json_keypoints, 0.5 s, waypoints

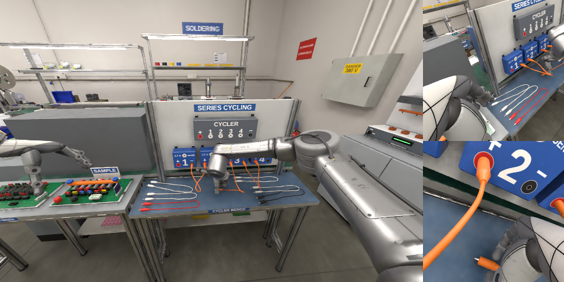R 699 -91 782, -8 4 -100, 89 -45 -9, 10, tips 17 32 122, 18 70 124, 7 47 80, -11 43 71. L 513 401 1059, -12 -32 -94, -94 34 1, 104, tips 9 10 133, 25 -112 135, 6 -113 135, -11 -113 131. Base. Camera 147 -5 1340, 90 -7 -44, -8 -100 0
{"right": {"points": [708.7, -96.8, 901.9, 685.9, -84.7, 783.7, 712.4, -98.2, 781.0], "thumb": [16.7, 32.3, 121.9], "index": [17.9, 69.8, 123.6], "middle": [7.0, 47.0, 79.7], "ring": [-10.7, 43.1, 71.2]}, "left": {"points": [527.5, 439.2, 1172.1, 454.7, 421.8, 1059.7, 571.1, 379.7, 1059.0], "thumb": [8.8, 10.0, 133.1], "index": [24.9, -112.4, 134.9], "middle": [6.5, -112.6, 135.3], "ring": [-11.3, -113.3, 131.3]}, "base": [0.0, 0.0, 0.000]}

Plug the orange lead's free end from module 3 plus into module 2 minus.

{"right": {"points": [722.6, -106.5, 887.4, 689.7, -87.5, 772.6, 714.9, -101.6, 766.8], "thumb": [17.3, 32.2, 121.9], "index": [17.6, 69.7, 123.6], "middle": [7.0, 46.9, 79.4], "ring": [-10.7, 43.1, 71.3]}, "left": {"points": [527.6, 439.2, 1172.0, 454.8, 421.7, 1059.6, 571.1, 379.7, 1058.9]}}
